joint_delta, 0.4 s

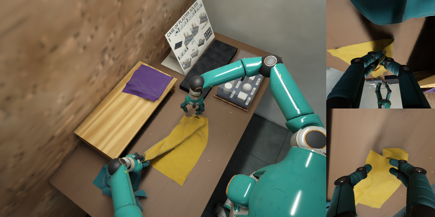R joints 94 68 -97 91 -79 67 12, 505 -292 95, 1 2 -100, -88 -47 -2, 40, tips 0 -29 145, 12 27 146, -12 28 146. L joints 99 40 -108 61 -33 53 1, 566 62 81, -7 -51 -86, 96 -26 7, 0, tips 0 6 146, 12 -1 146, -12 -4 148. Torso joints 478. Base. Camera 280 269 1121, 30 -41 -86, -84 -55 -4

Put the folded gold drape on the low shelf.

R500469495466501501658501t500499501i500500500m500500500 Lt500473484i500517490m500524487 B500500500
